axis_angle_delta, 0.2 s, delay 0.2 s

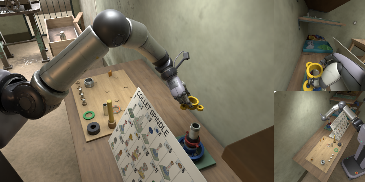R 298 -600 242, 9 -63 -77, -99 -13 -1, 29, tips 12 10 104, 12 65 105, 5 38 53, -8 36 47. Base. Camera -279 -522 730, 76 17 -62, 21 -98 -1

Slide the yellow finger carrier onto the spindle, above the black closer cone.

position: -5.9 -2.4 -2.8; rotation: -0.03 0.05 -1.00 6.5; gripper: 1.3; thumb: 0.3 2.3 -0.4; index: 0.3 -2.1 -0.5; middle: 0.0 0.0 0.0; ring: 0.0 0.0 0.0
base: 0.0 0.0 0.0
